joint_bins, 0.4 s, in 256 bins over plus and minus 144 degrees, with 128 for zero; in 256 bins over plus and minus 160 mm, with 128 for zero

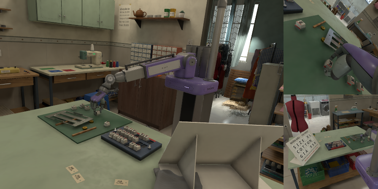R joints 23 75 120 25 -45 -43, 693 -199 34, 0 0 -100, 99 11 0, 13, tips 15 25 122, 15 70 123, 6 36 86, -9 31 78, -18 32 70. Torso joints 668. Base. Camera 1357 857 518, -68 -68 -27, -72 69 8

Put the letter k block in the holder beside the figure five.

128 128 128 128 128 128 24 128 131 128 129 126 128 128 128 128 128 128 128 128 128 128 128 128 128 128
